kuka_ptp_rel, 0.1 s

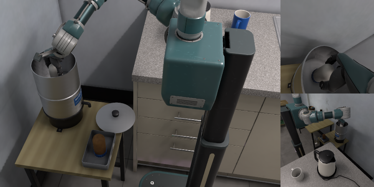R joints 100 37 -118 106 57 -82 118, 564 -148 290, 0 0 -100, 76 -65 0, 57, tips 15 11 124, 23 83 126, 6 83 125, -10 40 61, -22 40 56. Torso joints 770. Base. Camera 84 771 1189, 9 -68 -72, -99 -15 2

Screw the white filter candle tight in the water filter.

PTP_REL {A1 0.66, A2 3.71, A3 -0.91, A4 1.45, A5 -2.48, A6 8.64, A7 -10.80}
GRIP(55.6)
SET_ring({ring_x 0.1, ring_y -0.5, ring_z 1.2})
SET_little({little_x 0.0, little_y -0.6, little_z 1.0})
